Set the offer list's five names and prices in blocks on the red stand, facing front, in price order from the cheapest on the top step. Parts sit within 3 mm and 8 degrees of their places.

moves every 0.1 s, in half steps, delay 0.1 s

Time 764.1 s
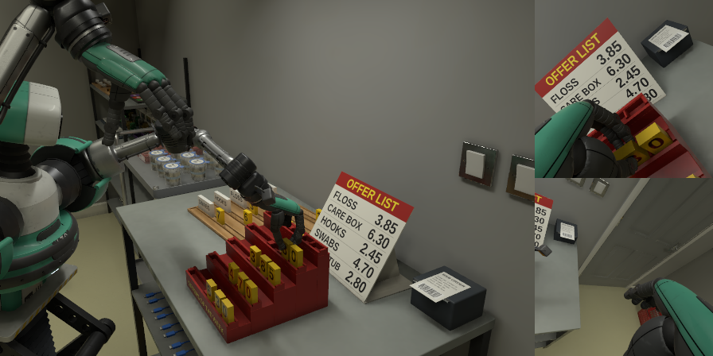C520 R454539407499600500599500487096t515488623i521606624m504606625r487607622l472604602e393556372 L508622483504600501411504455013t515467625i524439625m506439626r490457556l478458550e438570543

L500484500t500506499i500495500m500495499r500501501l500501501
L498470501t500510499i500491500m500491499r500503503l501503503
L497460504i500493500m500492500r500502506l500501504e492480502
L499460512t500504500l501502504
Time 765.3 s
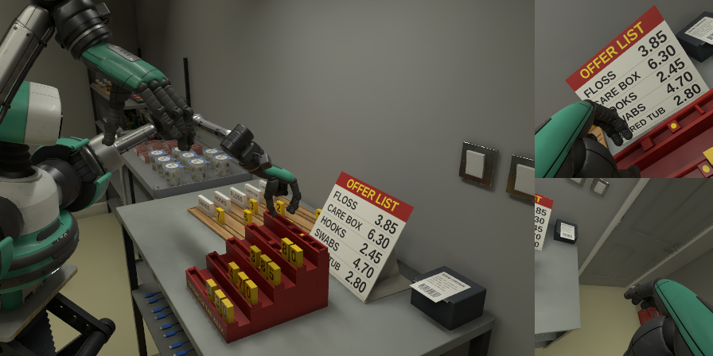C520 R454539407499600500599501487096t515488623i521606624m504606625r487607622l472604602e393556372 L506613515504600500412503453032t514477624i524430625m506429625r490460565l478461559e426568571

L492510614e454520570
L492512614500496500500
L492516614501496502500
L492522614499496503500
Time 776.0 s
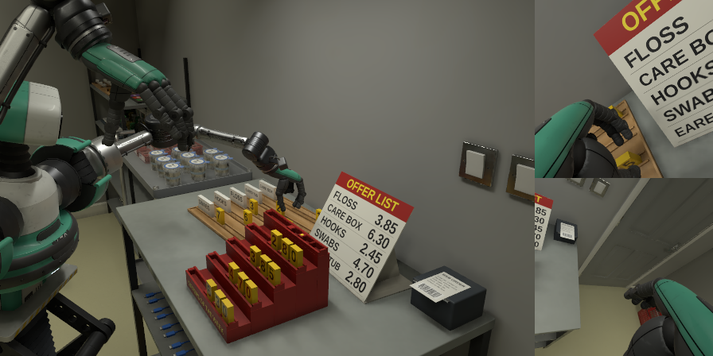C520 R454539407499600500599501487096t515488623i521606624m504606625r487607622l472604602e393556372 L514632558501600499416501445032t515477624i524430625m507430626r490460566l479461560e418580586

L500548566
L501536544
L500526524e494504507
L501514511
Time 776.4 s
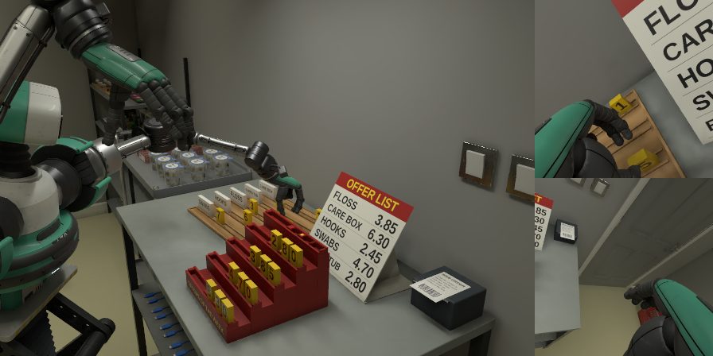C520 R454539407500600500599500487096t515488623i521606624m504606625r487607622l472604602e393556372 L514640569501600499417500445032t515477624i524430625m507430626r490460566l479461560e415583589

L499504503
hold
hold
L499514498t500497500i500503500m500504500
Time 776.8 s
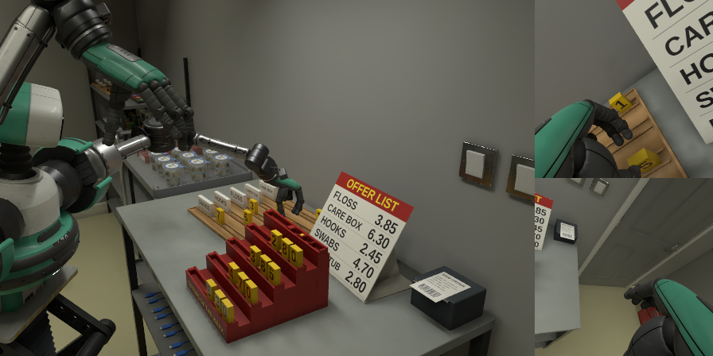C520 R454539407499600500599500487096t515488623i521606624m504606625r487607622l472604602e393557372 L514641569501600499417501444032t515477624i524430625m507430626r490460566l479461560e415583589

L499528498t500495500i500505500m500506500
L500536500i500505500m500506500
L500534500t500496500i500505500m500506500
L500526500t500496500i500505500m500506500
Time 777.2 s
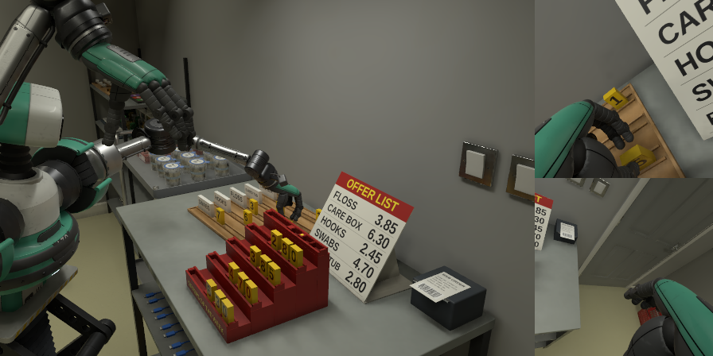C520 R454540407499600500599501487096t515488623i521606624m504606625r487607622l472604602e393557372 L514648569501600499417501444021t515472624i524435625m507437626r490460566l479461560e416585589

L500514500t500496500i500505500m500506500
L498506501t500496500i500505500m500506499
Lt500496500i500505500m500506499
Lt500501500i500505500m500501500
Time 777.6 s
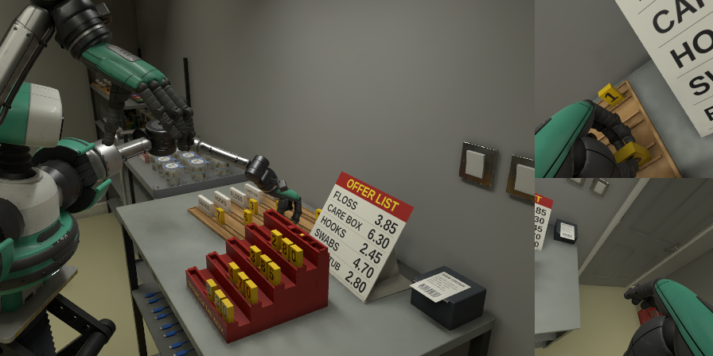C520 R454539407499600500599500487096t515488623i521606624m504606625r487607622l472604602e393557372 L514650569501600499417501444012t515469625i524441626m507443626r490460566l479461560e416586589

L500500500
Lt500493498i499502499m499503498r500500499
Lt501486496i499503498m499506497r500500497l500500498
L500498500t502482495i499505498m499508497l501500497
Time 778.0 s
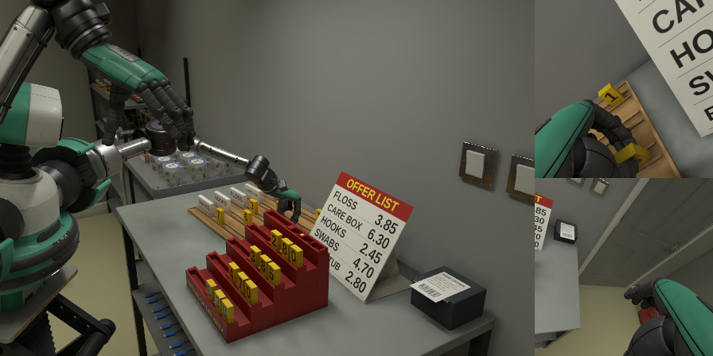C520 R454539407499600500599501487096t515488623i521606624m504606625r487607622l472604602e393557372 L514650569501600499417501444010t515468624i524443625m506443625r490460565l479461559e416586589

L500486500t501484496i499506498r500500497
L501472497t501486496r500500497l501499497
L501462484i498507497m500508496r500500497
L504458467r500500497l500500498
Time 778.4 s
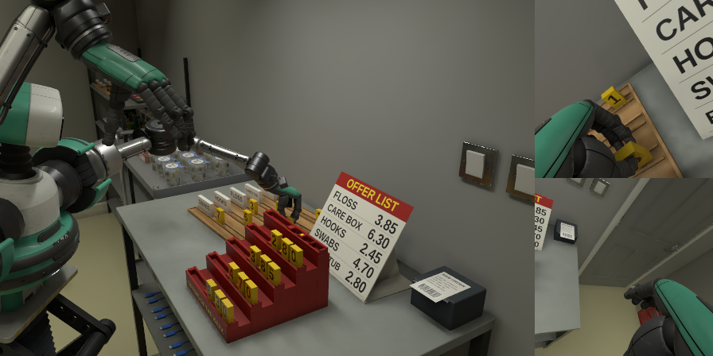C520 R454539407499600500599501487096t515488623i521606624m504606625r487607622l472604602e393557372 L514645568501600499417501444009t515467624i524442625m506443626r490460561l479460555e416585589

L509452443r500500497l500500498e518476478
L512450422500502500500e530470466
L514446407r500499497l500499498e537468456
L514448403501502502500e539474451
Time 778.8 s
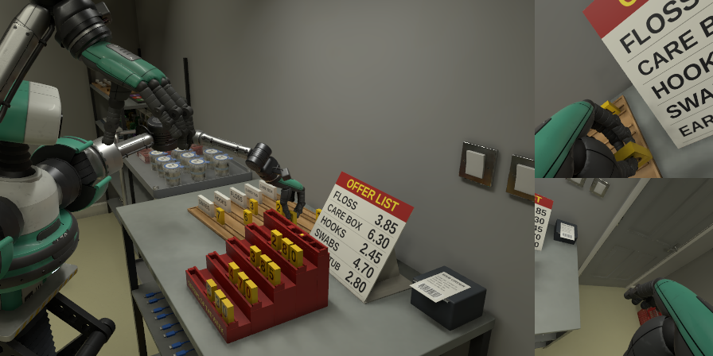C520 R454539407500600500599500487096t515488623i521606624m504606625r487607622l472604602e392556372 L517635553501600499416501445009t515467624i523443625m506443626r490460558l479460553e421579582

L519444403500504500500e538472445
L518446401500504500500r500499499l500499499
L518448401500504500500
L519446400
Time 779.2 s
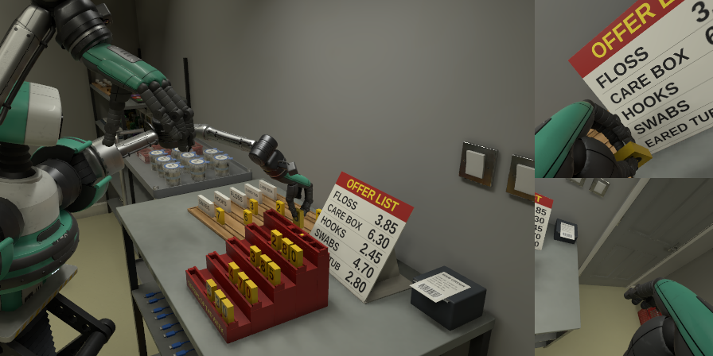C520 R454540407499600500599501487096t515488623i521606624m504606625r487607622l472604602e393556372 L520624532501600500415501447009t515467624i523443625m506443626r490459557l478459551e429574570

L519448400500504500500r499498499
L518448401500504500500e528476418
L518450401500504500500e524480414
L517450399499504498500e519482409
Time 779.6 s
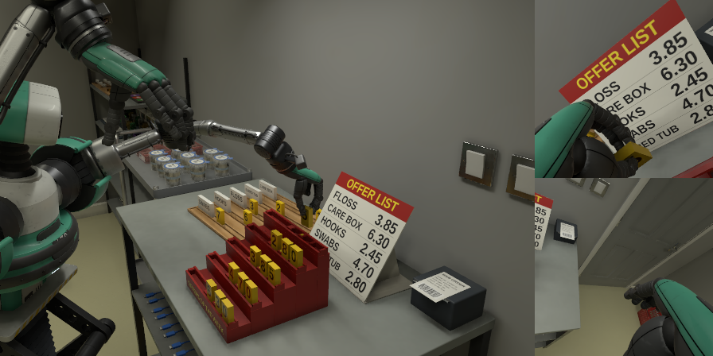C520 R454539407500600500599500487096t515488623i521606624m504606625r487607622l472604602e392556372 L524612511501600500414501449009t515467624i523443625m506443626r490457556l478459551e436569553

L511462397499504498500e519492405
L509466396499504498500e510494405
L503484403e506502409
L499494419
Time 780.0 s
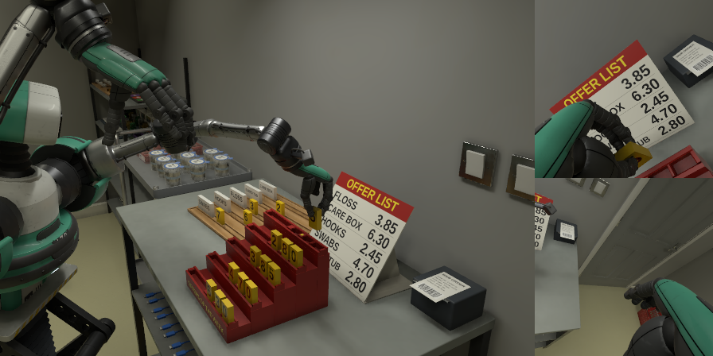C520 R454540407499600500599501487096t515488623i521606624m504606625r487607622l472604602e393556372 L526606490501600500412501452009t515467624i523443625m506443626r490457556l478459551e438569532

L496502444
L496512469
L499508489
L501502497
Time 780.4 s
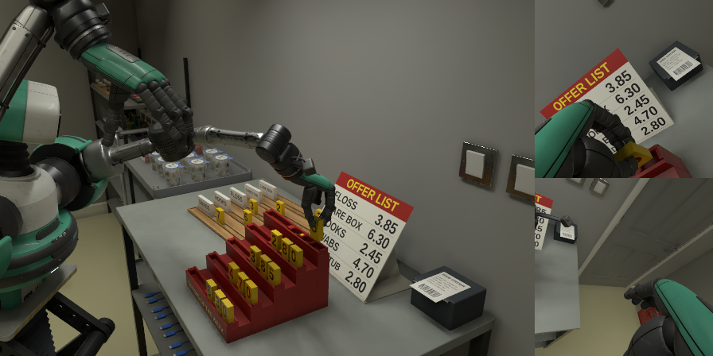C520 R454540407499600500599501487096t515488623i521606624m504606625r487607622l472604602e392556372 L526608482501600500413501452009t515467624i523443625m506443626r490457556l478459551e438570525

hold
Lt500486495i499506498m499508496
L500500500500502500500
L503508501501506502500
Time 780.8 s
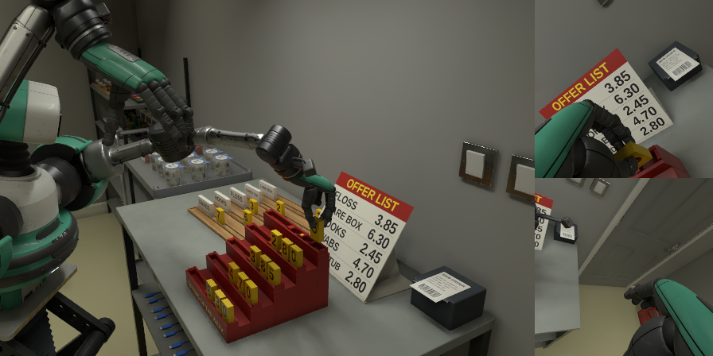C520 R454539407499600500599500487096t515488623i521606624m504606625r487607622l472604602e392556372 L526608482501600499412501452009t515467624i523442625m506444626r490457556l478459551e438570525

L504514500502510504500
L503518501502508504500
L502520499
L500520500
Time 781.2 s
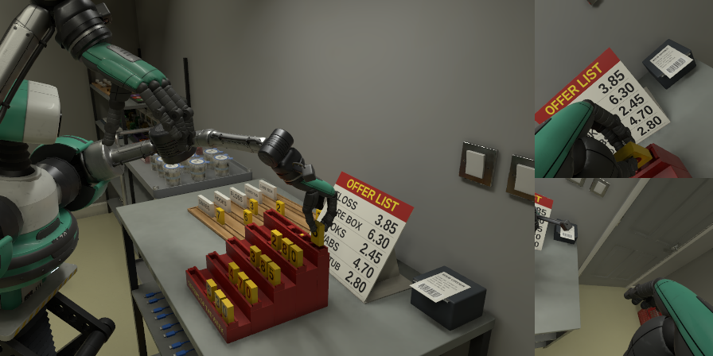C520 R454539407499600500599501487096t515488623i521606624m504606625r487607622l472604602e392556372 L527611482499600500410500456009t515467624i523442625m506444625r490457556l478459551e439572525

L500518500
L498514501
L498510501
hold
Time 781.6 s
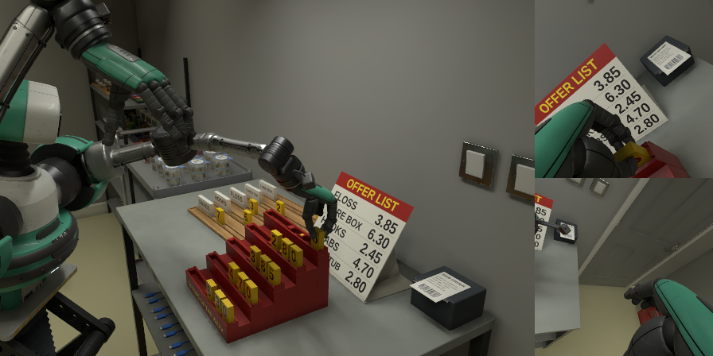C520 R454539407499600500599501487096t515488623i521606624m504606625r487607622l472604602e392556372 L527615482499600500410500456009t515467624i523442625m506444625r490457556l478459551e439573526

L500502500
hold
hold
Lt499490497i499505499m500506497
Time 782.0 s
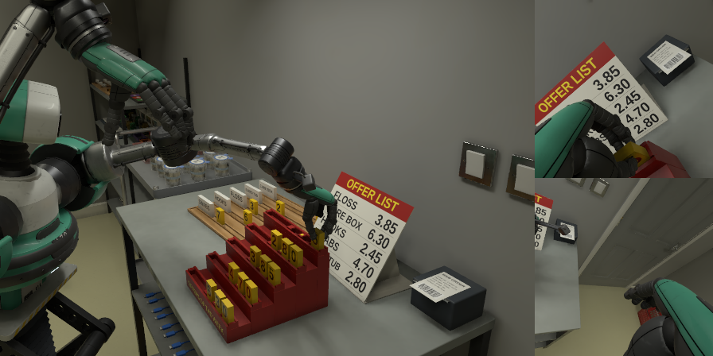C520 R454539407499600500599501487096t515488623i521606624m504606625r487607622l472604602e392556372 L527615482499600500410500456009t515467624i523442625m506444625r490457556l478459551e439573526

L500500500t500496499i500502499m500502499
Lt500501500i500499500m500499500
Lt500501500i500498500m500499500
Lt500502500i500498500m500498500
L498496501t500502500i500497500m500498500
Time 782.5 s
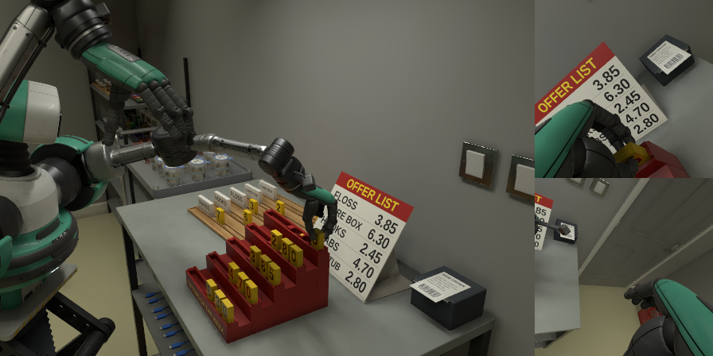C520 R454539407499600500599500487096t515488623i521606624m504606625r487607622l472604602e392556372 L527615482499600500410500456013t515469624i523441625m506442626r490457556l478459551e439574526

L498484501t500505500i500494500m500493500r500501501l500501501
L500470500t500508500i500490500m500489500r500501502l500501504
L498462501t500505500r500502506l500501503
L496460506r500501504l501501506
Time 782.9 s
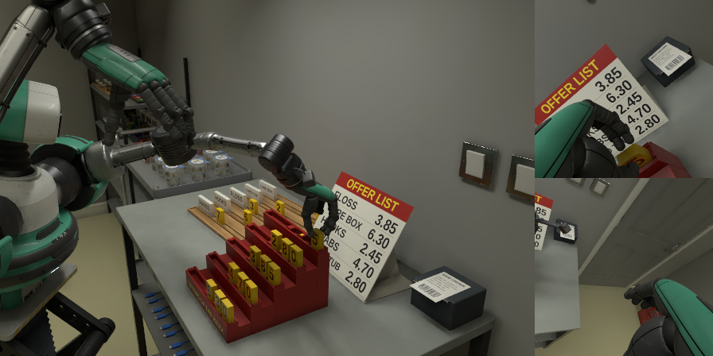C520 R454539407499600500599501487096t515488623i521606624m504606625r487607622l472604602e392556372 L527611482499600500410500456028t515476624i524433625m506433626r490458558l478460553e439572525

L493472523r500501507
L490488544l501501504e494480554
L487504570r500501503
L484514589500498500500r500500501
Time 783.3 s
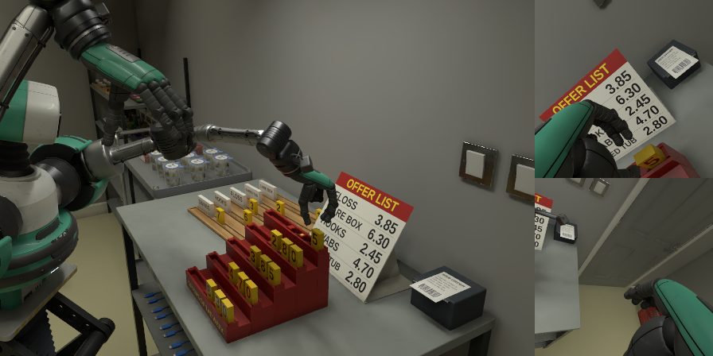C520 R454540407499600500599501487096t515488623i521606624m504606625r487607622l472604602e393556372 L525607488500600501410500457032t515477624i524430625m506430626r490460565l479461559e438568535

L485522600500496500500
L482526603500496500500
L483530605500494500500e474504592
L481532606500494500500
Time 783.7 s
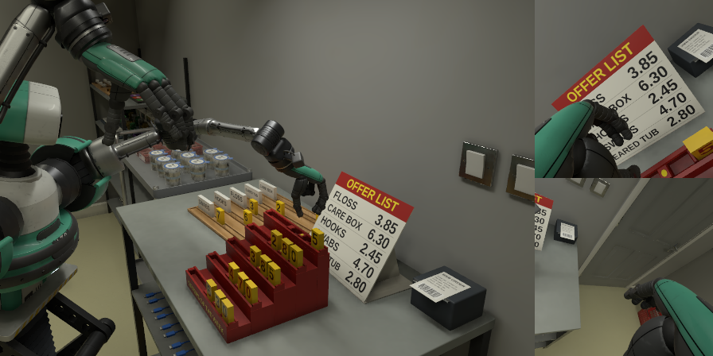C520 R454539407499600500599500487096t515488623i521606624m504606625r487607622l472604602e393556372 L522612509500600500411500454032t515477624i524430625m506430626r490460566l479461559e434569556

L480532604500494500500
L479532605500496500500
L478536603500496500500
L476538604500494500500e457518569
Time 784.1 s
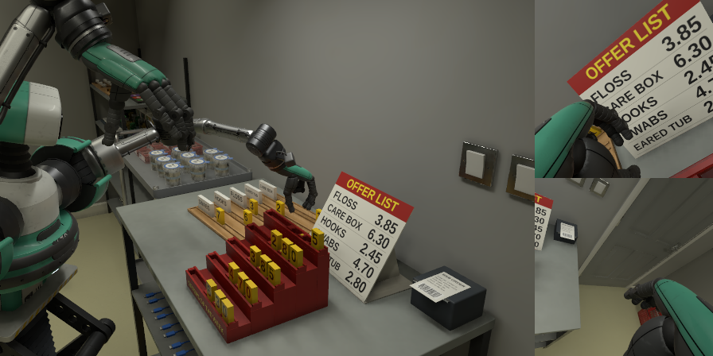C520 R454539407499600500599501487096t515488623i521606624m504606625r487607622l472604602e393556372 L517619531501600500413501451032t515477624i524430625m506430626r490460566l479461559e427573573

L475538602500494500500e453516564
L474538600500494500500
L474540600
L474540600500496500500
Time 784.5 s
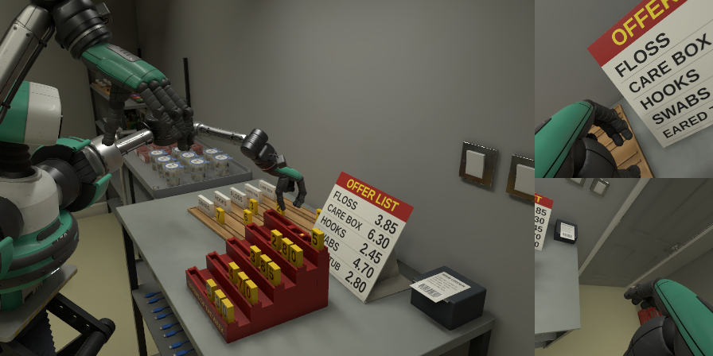C520 R454539407499600500599501487096t515488623i521606624m504606625r487607622l472604602e393556372 L512627552501600500415501447032t515477624i524430625m506430626r490460566l479461559e417578586

L474540600500494500500
L476540600
L476536591500498500500
L480530576e462518527
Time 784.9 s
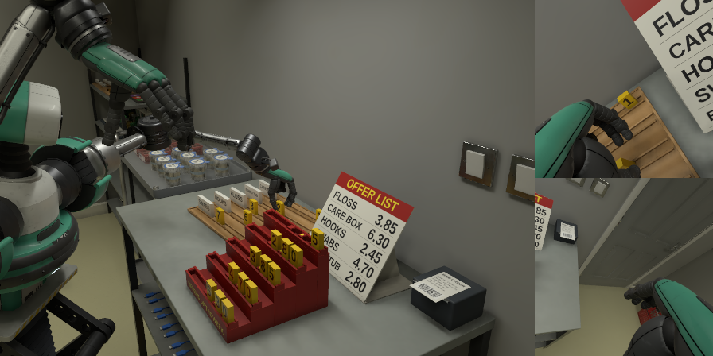C520 R454539407499600500599501487096t515488623i521606624m504606625r487607622l472604602e393556372 L507636573501600500416501445032t515477624i524430625m506430626r490460566l479461559e407585595

L486524551e476510516
L492520530e486504509
L496512515
hold
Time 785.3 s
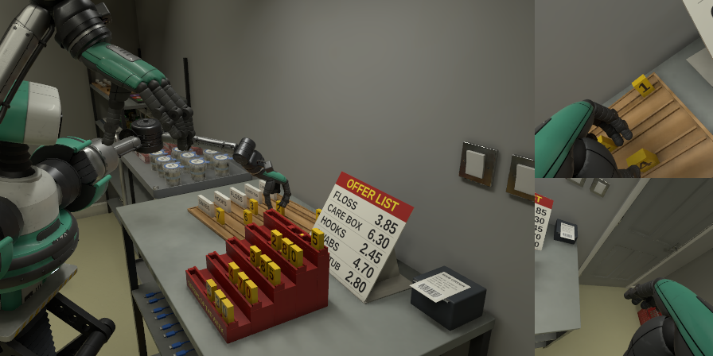C520 R454539407499600500599500487096t515488623i521606624m504606625r487607622l472604602e393556372 L505641583501600499417501445032t515477624i524430625m506430626r490460566l479461559e403586598

hold
hold
L501514497t500495500i500505500m500506499
L501528497
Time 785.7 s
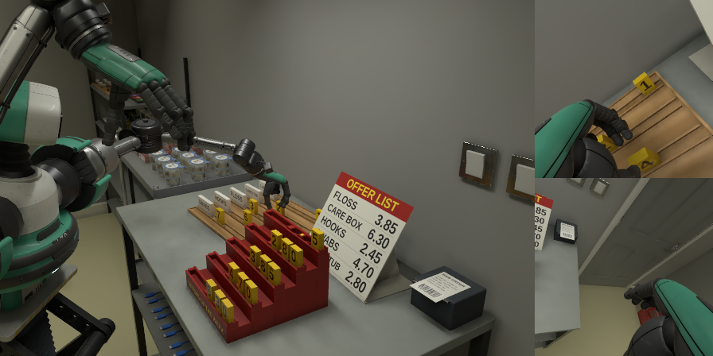C520 R454539407499600500599500487096t515488623i521606624m504606625r487607622l472604602e393556372 L505642583501600499417501445030t515475624i524431625m506431626r490460566l479461559e403587598

L500536500t500495500i500505500m500506500
L500534500t500496500i500505500m500505500
L499524498t500496500i500505500m500505500
L499514498t500496500i500505500m500505500
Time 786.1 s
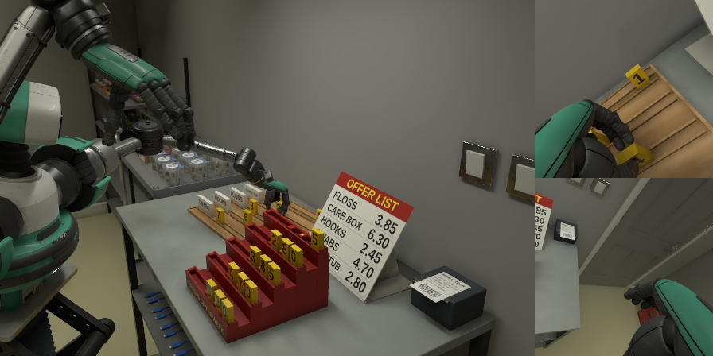C520 R454539407499600500599501487096t515488623i521606624m504606625r487607622l472604602e393556372 L505649583501600499417501445016t515469624i524438625m506439625r490460566l479461559e404588597

Lt500496500i500505500m500505500
Lt500496500i500505500m500505500
Lt500499500i500502500m500501500
Lt501493498i499502499m500502498
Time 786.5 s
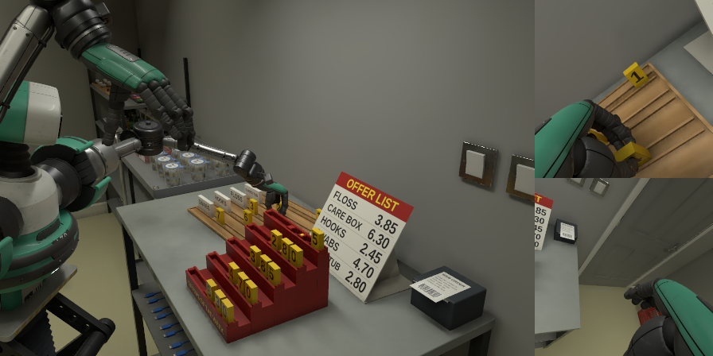C520 R454539407499600500599500487096t515488623i521606624m504606625r487607622l472604602e393556372 L505650583501600499417501445012t515468625i524442626m506442626r490460566l479461559e404588597

Lt501487496i499504498m500504497r500500497l500500498
Lt502484495i499506498m500507497l501500497
L500498500t501486495i499507497r500500497
L500486500i499508497m499508497r500500497l501499497
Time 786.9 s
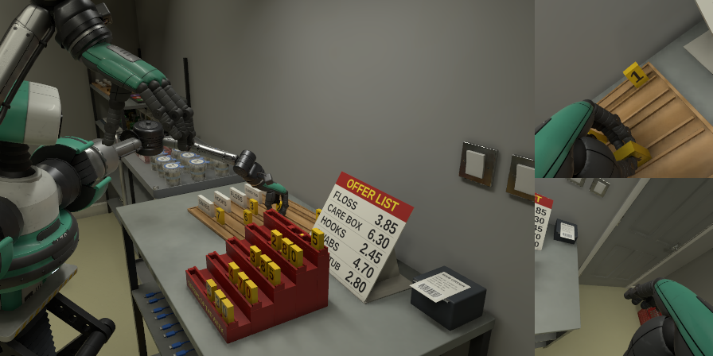C520 R454539407499600500599501487096t515488623i521606624m504606625r487607622l472604602e393556372 L505650583501600499417501445010t515466624i524442625m507442625r490460563l479461557e404588597

L500474500
L501468493r500500497l500500498
L505468482t502486496r500499497l500500498
L511464462
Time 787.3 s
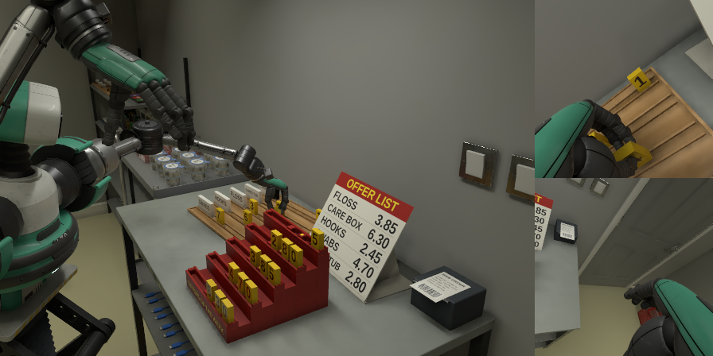C520 R454539407499600500599500487096t515488623i521606624m504606625r487607622l472604602e393556372 L505644581501600499417501445009t515467624i524442625m506442625r490460559l479460554e404587597

L516460444i498507498r500499498l500499498
L520452424e539474475
L523446412500502500500e545466464
L525442407r500499499l500499499e547464458
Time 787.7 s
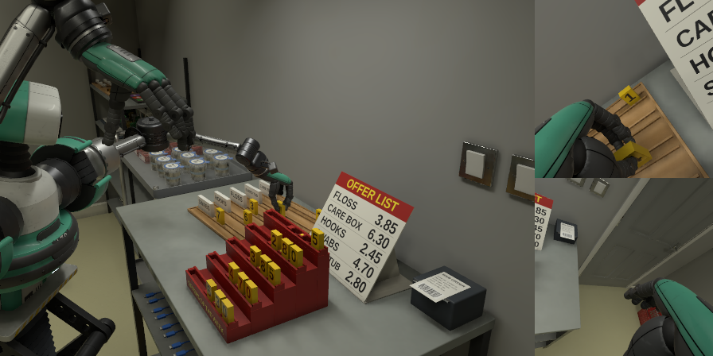C520 R454539407499600500599500487096t515488623i521606624m504606625r487607622l472604602e392556372 L509635567501600500416501445010t515467624i523442625m506443625r490459557l478460552e411582592

L524442405500502500500e549466453
L524444405500504500500e545466450
L526442404t501485495r499499499
L523444403500504500500
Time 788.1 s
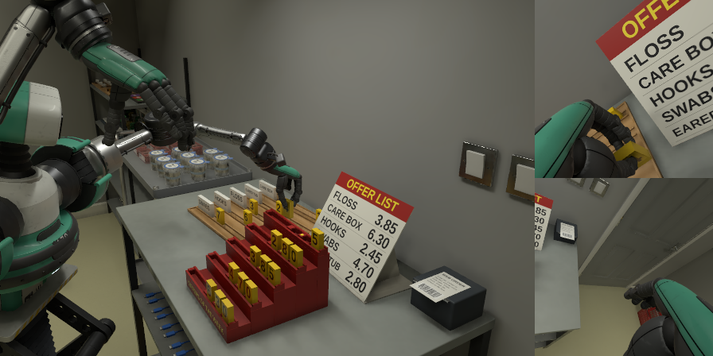C520 R454539407499600500599500487096t515488623i521606624m504606625r487607622l472604602e393556372 L514622547501600500415501447009t515467624i523442625m506443625r490458556l478459551e421575581

L522446401
L522446401500504500500
L520446402500504500500e535468424
L519450403500504500500
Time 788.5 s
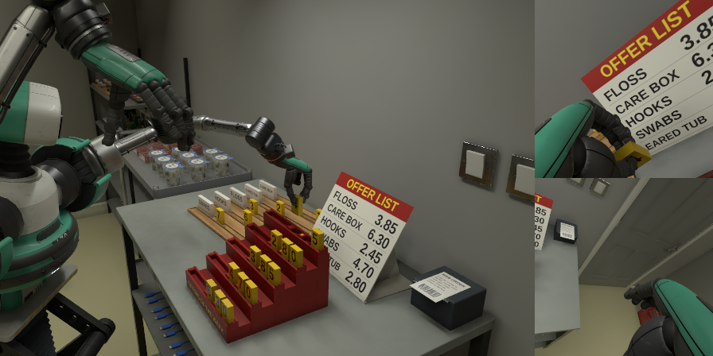C520 R454540407499600500599501487096t515488623i521606624m504606625r487607622l472604602e393556372 L519611526501600500414501449009t515466624i523442625m506443625r489457556l478459551e430569566

L517452404499504498500
L512464408
L507476415500502500500
L504488423500504500500
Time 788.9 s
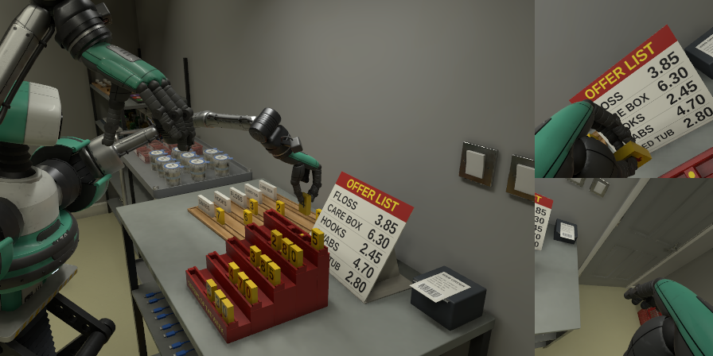C520 R454539407499600500599500487096t515488623i521606624m504606625r487607622l472604602e393556372 L522603507501600500413501451009t515466624i523442625m506443625r489457556l478459551e435566550

L502498428e512496441
L499508436e508498450
L497516446
L496522464
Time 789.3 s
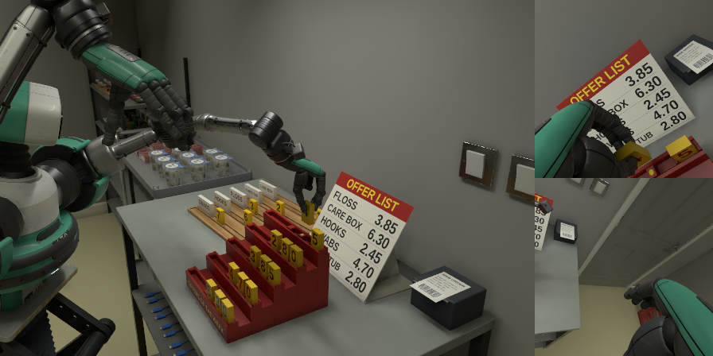C520 R454540407499600500599501487096t515488623i521606624m504606625r487607622l472604602e393557372 L522605493501600500412501452009t515466624i523442625m506443625r489457556l478459551e437566540

L499518478
L500512491
hold
L498500501
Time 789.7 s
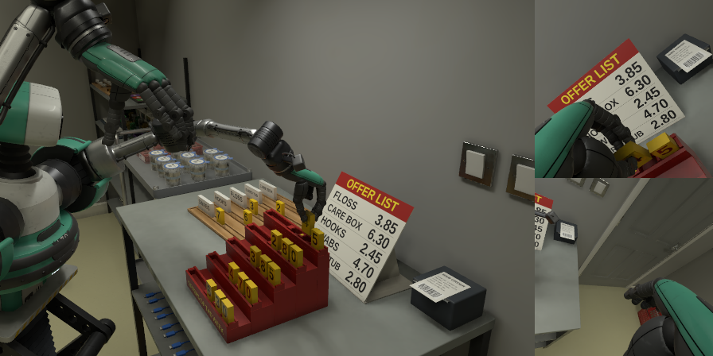C520 R454539407499600500599500487096t515488623i521606624m504606625r487607622l472604602e393556372 L522608490501600500412501452009t515466624i523442625m506443625r489457556l478459551e438568538

hold
hold
L500506500502504499500
L499514498503506496500
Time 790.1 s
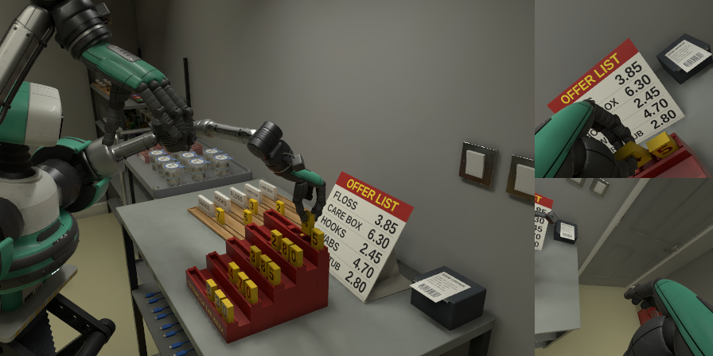C520 R454539407499600500599500487096t515488623i521606624m504606625r487607622l472604602e393556372 L521608490501600500412501453009t515466624i523442625m506443625r489457556l478459551e438568538

L499518498
L500518500
L500520500
L500518500
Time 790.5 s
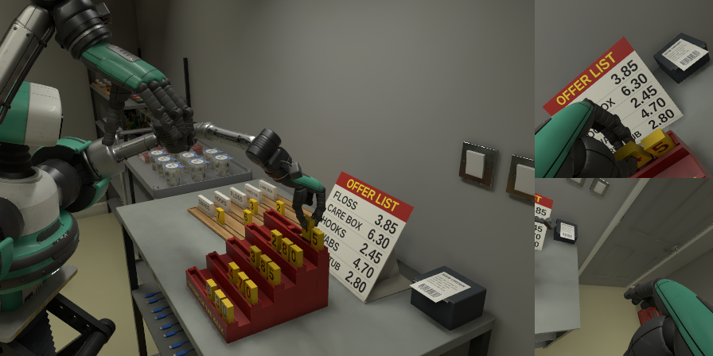C520 R454539407499600500599501487096t515488623i521606624m504606625r487607622l472604602e393556372 L522612490503600501411503455009t515466624i523442625m506443625r489457556l478459551e438569539

L500514500
L500510500
Lt500486496
hold
